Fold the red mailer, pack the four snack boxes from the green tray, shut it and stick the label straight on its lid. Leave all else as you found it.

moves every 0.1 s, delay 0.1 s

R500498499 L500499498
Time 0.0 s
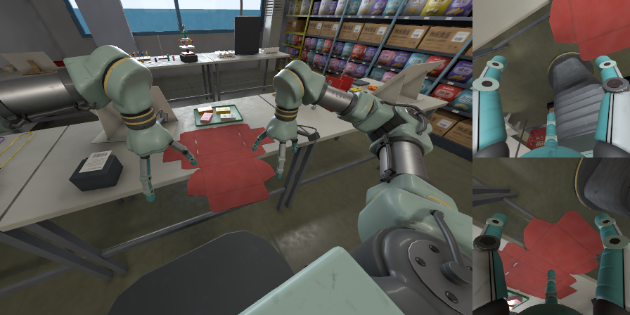C542 R531588355500600500411500455142t500418647i571541647m429541647e595551337 L447578328500600500589500545142t500582647i571459647m429459647e394524282 E473542

B500498500
B501493499
R500499499 L500499499 B502485499
B503477498
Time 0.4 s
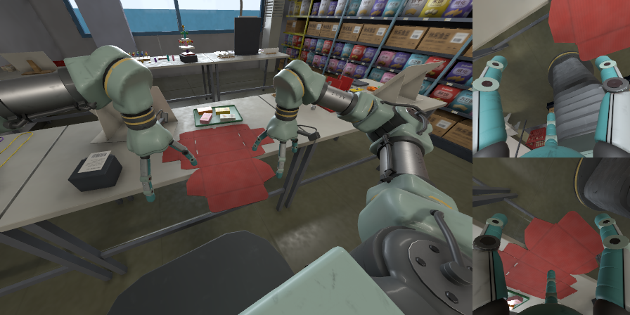C542 R531588355500600500411500455142t500418647i571541647m429541647e596551337 L448578328500600500589500545142t500582647i571459647m429459647e395524282 E473542

B504470497
B505463496
B505456496
B506451495
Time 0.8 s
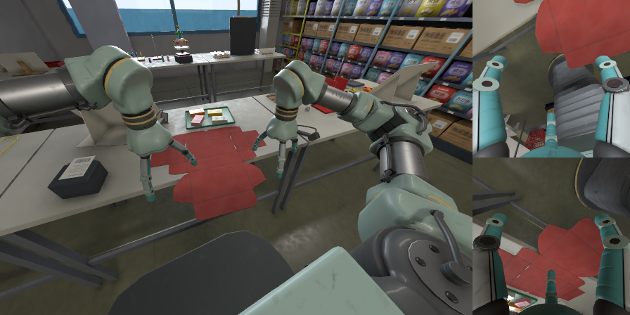C542 R531588355500600500411500455142t500418647i571541647m429541647e594551336 L448579328500600500589500545142t500582647i571459647m429459647e393524281 E473542

B506446495
B507441494
B507437494
R501499499 B508435493
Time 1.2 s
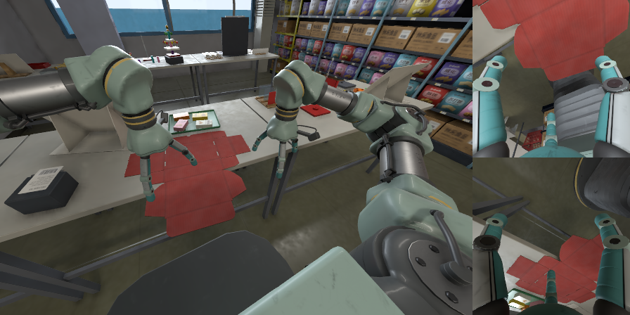C542 R531588355500600500411500455142t500418647i571541647m429541647e593551335 L448579328500600500589500545142t500582647i571459647m429459647e392524280 E473542

B508433493
B508432493
B508431494
B508432494
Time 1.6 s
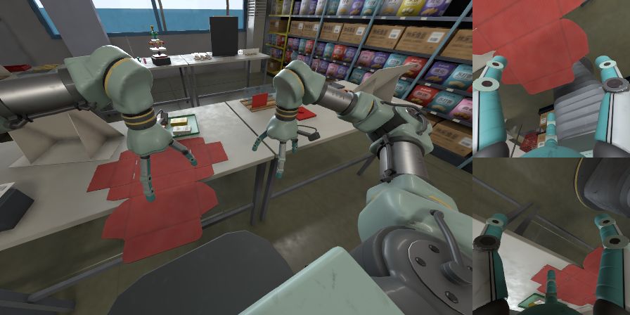C542 R531588355500600500411500455142t500418647i571541647m429541647e592551335 L447579328500600500589500545142t500582647i571459647m429459647e391524280 E473542

B508433494
B508436493
B508439494
B507443494
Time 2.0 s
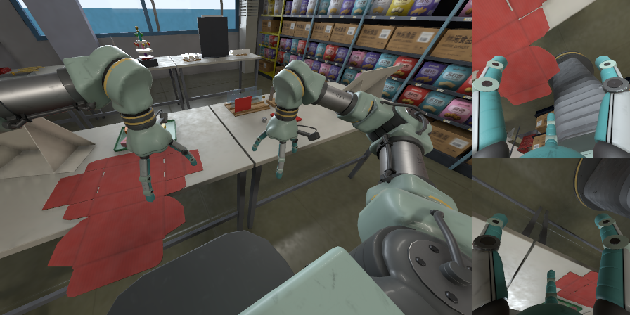C542 R531588355500600500411500455142t500418647i571541647m429541647e592551335 L447578328500600500589500545142t500582647i571459647m429459647e391524280 E473542

B506447495
B506453495
B505459496
B504466497
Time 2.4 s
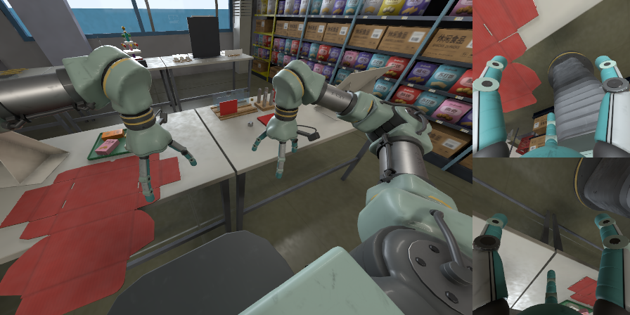C542 R531588354500600500411500455142t500418647i571541647m429541647e592550335 L447578328500600500589500545142t500582647i571459647m429459647e391524280 E473542

B503472498
B503480498
B502487498
hold
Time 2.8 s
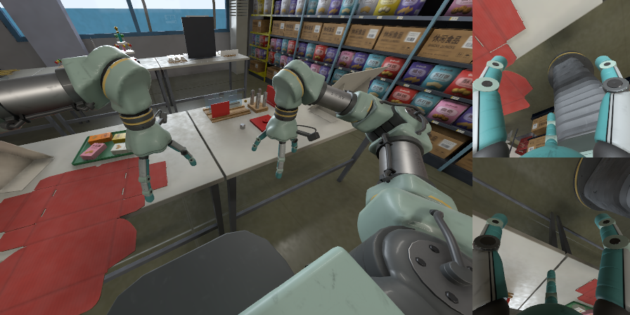C542 R530588354500600500411500455142t500418647i571541647m429541647e593550336 L447578328500600500589500545142t500582647i571459647m429459647e392524281 E473542

hold
hold
hold
hold
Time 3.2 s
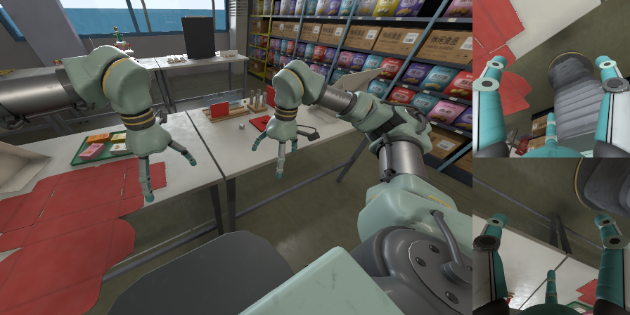C542 R531588355500600500411500455142t500418647i571541647m429541647e595551337 L447578328500600500589500545142t500582647i571459647m429459647e394524282 E473542

hold
hold
hold
hold
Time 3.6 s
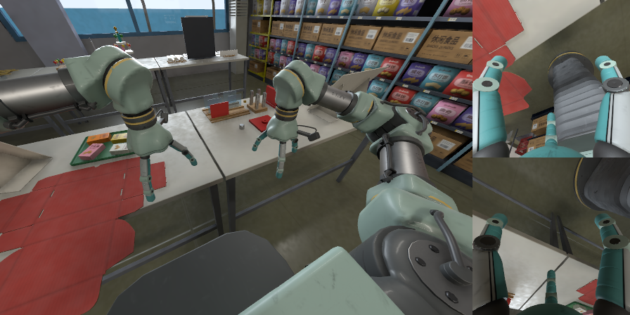C542 R531588355500600500411500455142t500418647i571541647m429541647e595551337 L447579328500600500589500545142t500582647i571459647m429459647e394524282 E473542

hold
hold
hold
E509500
E532500
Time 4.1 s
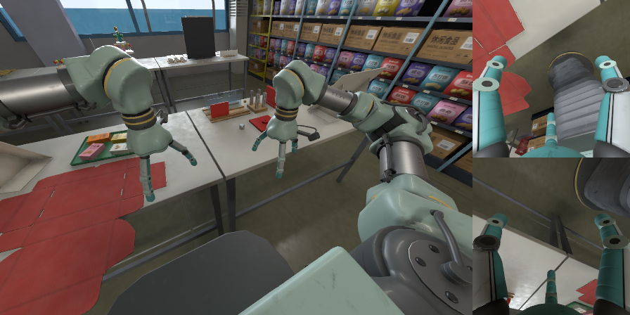C542 R531588355500600500411500455142t500418647i571541647m429541647e595551337 L447579328500600500589500545142t500582647i571459647m429459647e394524282 E474542

E563500
E587501
E593501
E575501
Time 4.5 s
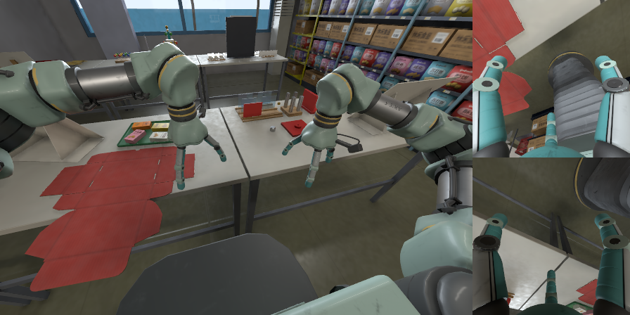C542 R560588342500600500402500479142t500418647i571541647m429541647e618551309 L473578338500600500598500521142t500582647i571459647m429459647e410524306 E488542

hold
hold
hold
hold
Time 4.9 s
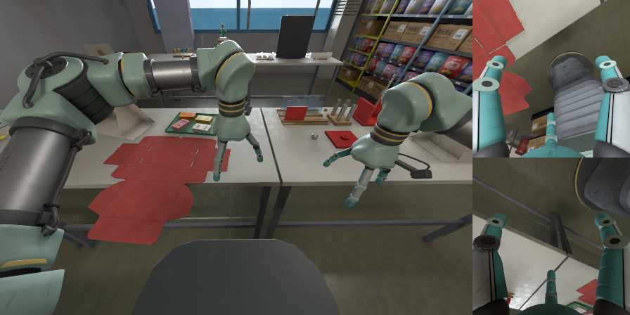C543 R581588327500600500400500500142t500418647i571541647m429541647e631551283 L494578341500600500600500501142t500582647i571459647m429459647e426524323 E500542

hold
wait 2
R482501506502496500500t500502500i499499500m501499500 L481501511502491494500t500498501i498501501m502501501
R465504513504491500500t500510503i487492504m513492504 L462504523504482488500t500490504i487508505m513508505
R452506519505488500500t500503500i498499500m502499500 L447506532505475483500t500497500i497502500m503502500
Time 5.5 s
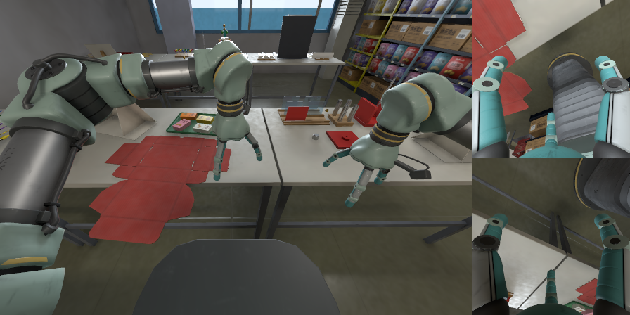C543 R578589328500600501400500498142t500420647i570540647m430540647e630551283 L492579343503600501600497506142t500581647i570460647m430460647e424524323 E500542

R449505520505487500500t500509502i488493503m512493503 L444507533506474482500t500492502i488507503m512507503
R451505519505488500500t500521503i472484503m528484503 L447507532506474482500t500478503i471516503m529516503
R453506518505488500500t500502500i497499500m503499500 L449506531506474483500t500499500i498501500m502501500
R454506518505488500500t500489497i513508496m487508496 L450506532506474483500t500510496i513492495m487492495
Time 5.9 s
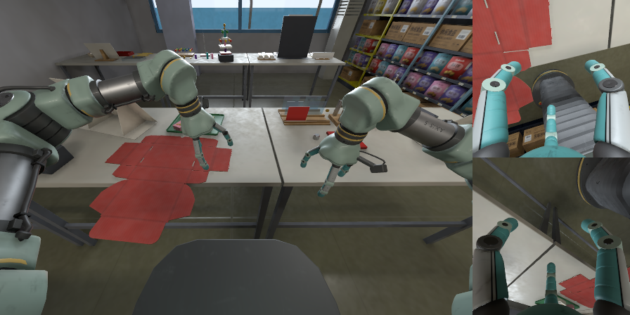C543 R561591336499600507402501482101t500437651i549528652m451528652e621553296 L474582355523596513589473536101t500563651i548472652m452472652e401535317 E500542

R453506519505487501500 L449506532506474483500
R453506519505487501500 L449507532506474483500
R452506519505488501500 L448507532506475483500
R453506519506488500500 L449507532506475483500t500501500
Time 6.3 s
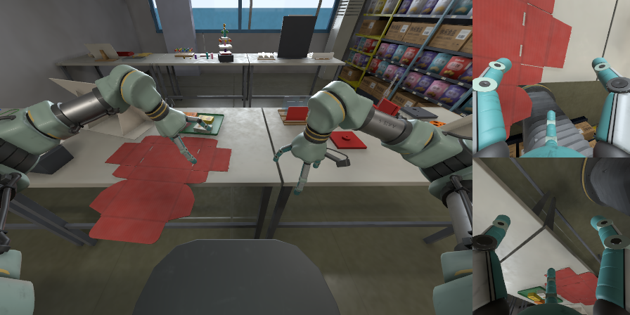C543 R544594343497599513406502466138t500422647i566538647m434538647e609555308 L456584368537588529565453559138t500577647i566462647m434462647e384547307 E500542

R453506519506488500500 L449507532506474483500
R453506519506487500500 L450507532506474483500i501500500m499500500
R454506519505488501500 L451507532507474483500
R454506519505488501500 L451507532507474483500
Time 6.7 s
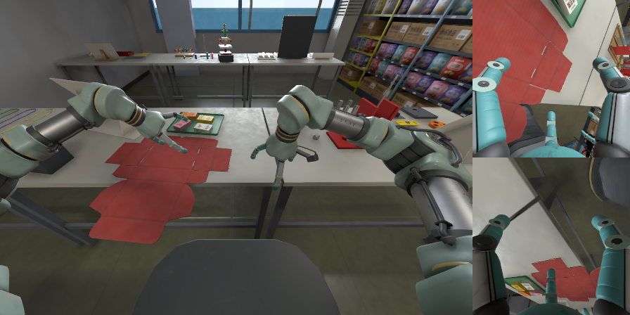C543 R527597351495598519412505452139t500422647i567539647m433539647e596556317 L437587381542577548532438571140t500578647i567461646m433461646e374557297 E500542

R454506519505488501500 L452507532506474483500
R454506519506487500500 L452506532506474483500
R454506519506487501500 L452506532506474483500
R454506519506488501500 L452506532507474483500
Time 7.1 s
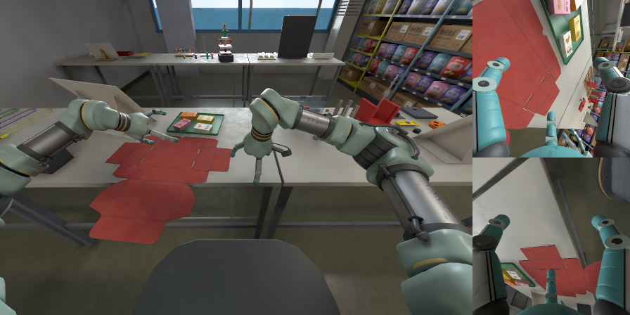C543 R510599358492597524421508439139t500422647i567539647m433539647e582557324 L419590393538564567494430571141t500578647i568461646m432461646e370565290 E500542

R454506519505488501500 L452507532507474483500
R454506519505488500500 L453507532506474483500
R454506519505488501500 L453507532506474483500
R454506518506487501500 L453506532506474483500
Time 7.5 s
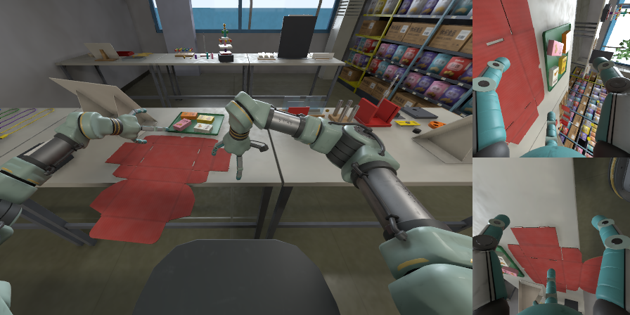C543 R492602366487595528431511429139t500422647i567539647m433539647e568559327 L401592406527551582457430557141t500578647i568461646m432461646e370571289 E500542

R455506519506487501500e460500503 L453506532506474483500
R455505519506488500500e458499501 L453505533506474483500
R455505519506488501500 L453505534507474483500
R454506519505488501500 L453506534506474483500
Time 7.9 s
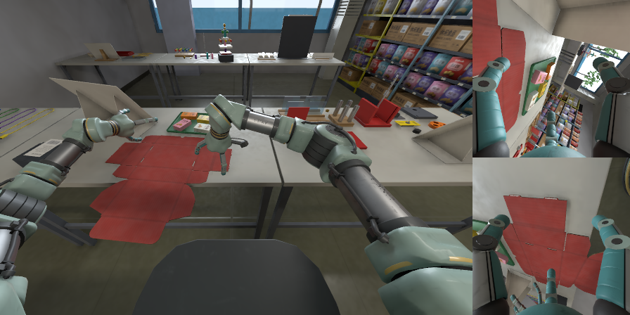C543 R475605373482593531443516419139t500422647i567539647m433539647e553559329 L383595418509541591427440534141t500578647i568461646m432461646e375577293 E500542

R457506518505488501500 L457506531506475484500
R471503512 L472503521504482490500
R487500504
L499496500
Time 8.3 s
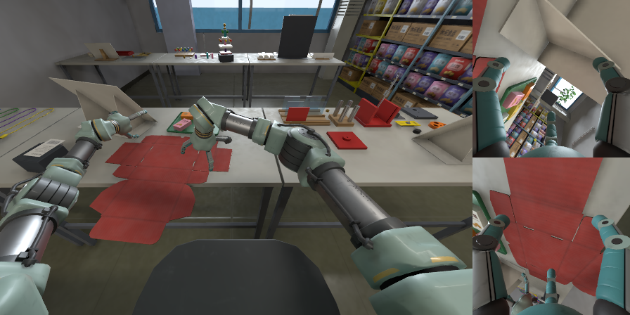C543 R462607379478592533453520414139t500422647i567539647m433539647e538560327 L368598429491535593412453509141t500578647i568461646m432461646e387579303 E500542

R502497498501500500500
L502496498500500500500
R501499499
hold
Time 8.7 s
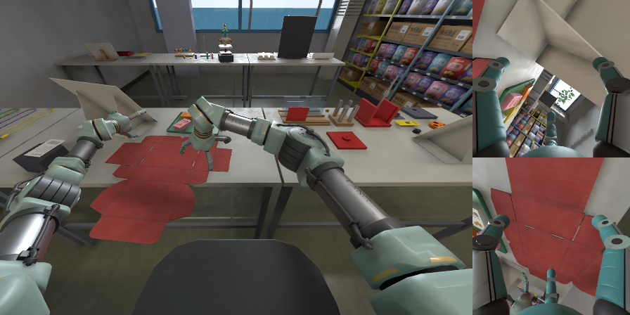C543 R461607379478591534454521414139t500422647i567539647m433539647e537560327 L367597429490535593412453508141t500578647i568461646m432461646e387579304 E500542

hold
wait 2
L503497497
R502497498 L504496496
L504495495
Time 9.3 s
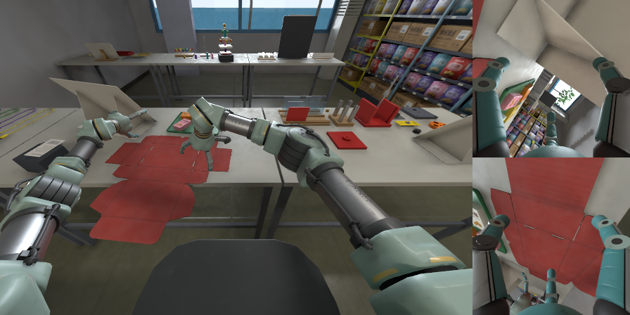C543 R461607379478591534454521414139t500422647i567539647m433539647e537560327 L368597429490535593412453508141t500578647i568461646m432461646e387579304 E500542

R502497498
hold
hold
R500508501 L503509498
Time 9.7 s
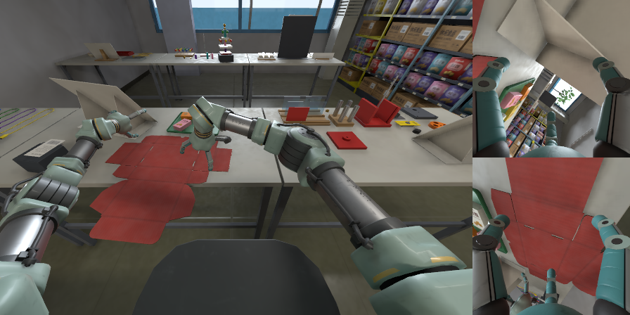C543 R461607379478591534454521414139t500422647i567539647m433539647e537560327 L368597428490535593412453508141t500578647i568461646m432461646e386579304 E500542

R499518503 L503518498
R498523503 L504523498499500500500
R499518502 L503517497498500500500
R499510500 L503508497
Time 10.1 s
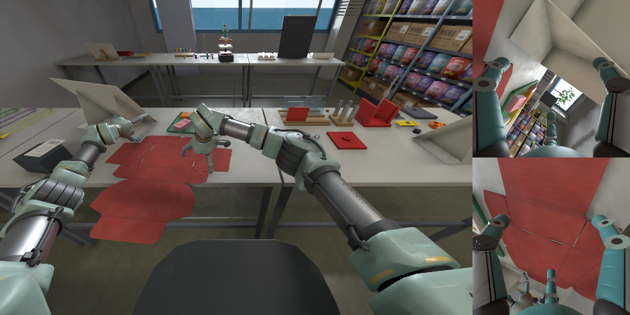C543 R461613380478592534454520414139t500422647i567539647m433539647e536563327 L369603429490536593412453508141t500578647i568461646m432461646e388581304 E500542

hold
L503499497
hold
hold
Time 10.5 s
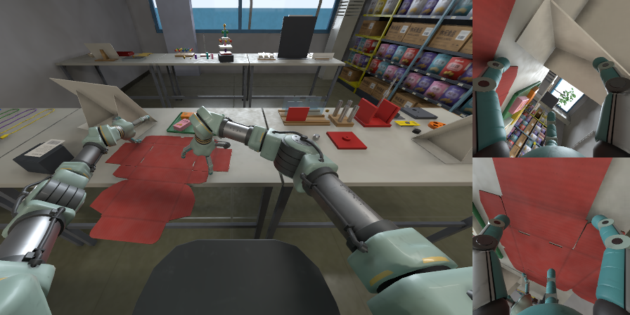C543 R460614381478592533454520414139t500422647i567539647m433539647e535564327 L369605428490537593412453509140t500578647i568461646m432461646e388582304 E500542

hold
Ri501501500
L501499499
Ri501501499 Li501499500
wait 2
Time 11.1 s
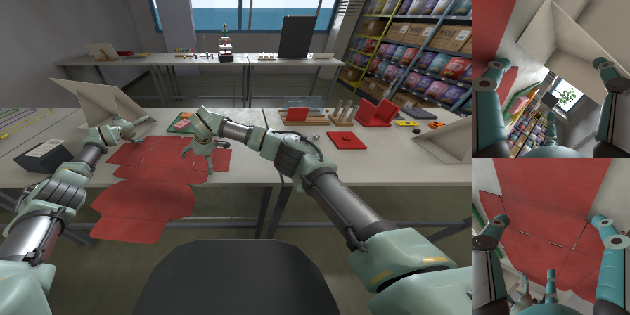C543 R460614381478592533454520414139t500422647i567539647m433539647e535564327 L368605429490537592412453509139t500578647i566462647m432461646e389582305 E500542

hold
R500499501i501501500 L504498497499500500500i503498499
R500498502 L507497497496500499500
R506498502i501501500 L515498497492501499500
R514498501501502501500 L523499497488502499500
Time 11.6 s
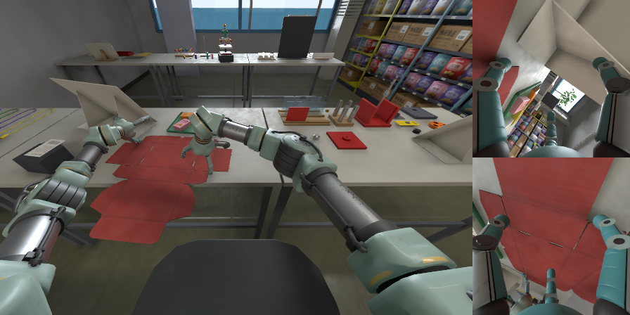C543 R460614381478592533454520414141t500422647i569540646m433539647e534564327 L369605428490539592412454510139t500578647i566462647m432461646e389581305 E500542

R522499500 L530500496486503499500i503497498
R523499499501503501500 L533501495485503499500i504496498
R523499500i499499501 L535502494484503499500
R522499500500503500500i497498502 L539502493483503498500
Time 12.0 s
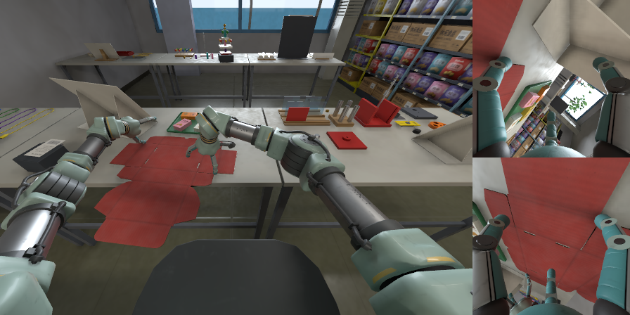C543 R466614382479592534452520415142t500422647i571541645m433539647e541565327 L378606428493553585412457519139t500578647i567464647m432461646e390577307 E500542

R522499500i494498503 L544503491482504498500i503492498
R522500500501503501500i490497504 L549504489481504498500i504491497
R525499502501503501500i485496505 L552505485481504498500i504489497
R529499503502505502500i480494507 L552505481480504498500i504485497
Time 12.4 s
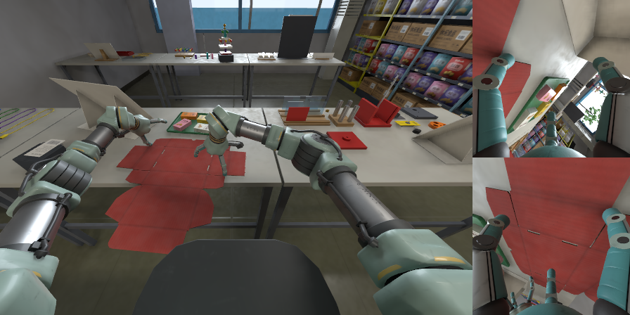C543 R475614382480592534450520416142t500422647i582542641m433539647e548565328 L391609425497569572413462532138t500578647i568471648m432461646e394572311 E500542

R534500505501505501500i482495505 L544508476480503499500i505487496
R536500505501505501500i488497503 L539509472479503499500i506488496
R536499506501505501500 L537509468482503499500i506489496
R535499507501505501500 L536507464487503499500
